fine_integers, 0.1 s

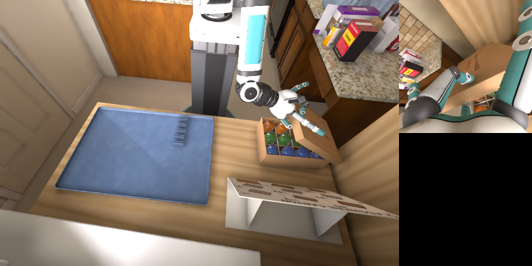R 508 383 1055, -2 94 -34, 1 -34 -94, 50, tips 0 16 129, 111 -36 129, 23 34 147, -22 36 147, -112 -36 129. Base. Camera 986 47 1552, -56 -6 -83, -14 99 2
50812,38273,105468,-19175,-238,187,5011,0,1584,12916,11147,-3602,12947,2297,3444,14684,-2196,3571,14709,-11179,-3618,12927,0,0,0

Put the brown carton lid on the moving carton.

50656,38000,104494,-19224,-134,146,3503,0,2915,11380,11144,-3599,12954,2115,1896,14337,-1718,2216,14441,-11204,-3623,12905,2,-2,1
